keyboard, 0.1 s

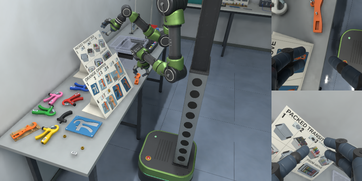R -222 624 1677, -77 45 46, -2 -72 69, 24, tips 0 -21 146, 12 20 147, -12 20 147. L 53 887 1493, -19 91 38, 93 29 -21, 38, tips 0 28 145, 12 -27 147, -12 -27 147. Base. Camera 1035, 1 57 82, 100 -3 0

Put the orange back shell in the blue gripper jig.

B 4 4 -0.4
